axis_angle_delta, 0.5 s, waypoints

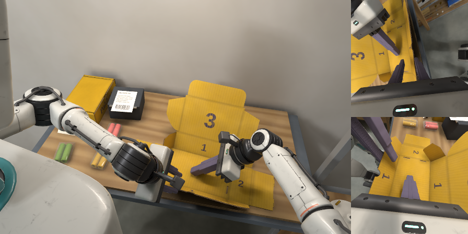R 467 -180 833, -6 62 -78, 99 11 2, 0. L 384 -140 871, 45 -22 -87, -89 -7 -44, 36. Base. Camera 22 -256 1517, 67 23 -71, 36 -93 4

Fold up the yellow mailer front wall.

right position: -0.3 -0.2 -1.2; rotation: -0.68 0.71 0.18 1.1
left position: 4.1 0.3 1.0; rotation: -0.41 -0.73 0.54 0.5; gripper: 3.4
base: 0.0 0.0 0.0
